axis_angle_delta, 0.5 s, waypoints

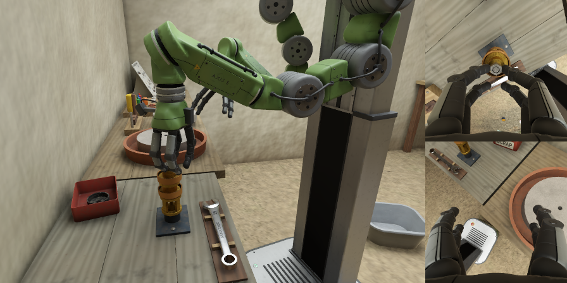R 328 -192 185, 46 35 -82, 50 -86 -9, 126, tips 18 -74 147, 18 74 147, -18 74 147, -18 -74 147. L 546 137 160, 0 0 -100, -73 -68 0, 17, tips 18 16 147, 18 -17 147, -18 -17 147, -18 17 146. Base. Camera 670 680 425, -35 -87 -36, -93 37 -1

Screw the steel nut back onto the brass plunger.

right position: 0.0 0.0 0.0; rotation: 0.76 -0.62 -0.18 0.1
left position: 0.8 0.5 -0.2; rotation: 0.01 0.01 -1.00 31.3; gripper: 0.0; thumb: 0.0 -1.4 -0.6; index: 0.0 2.1 -0.9; middle: 0.0 2.1 -0.8; ring: 0.0 -2.0 -0.8
base: 0.0 0.0 0.0
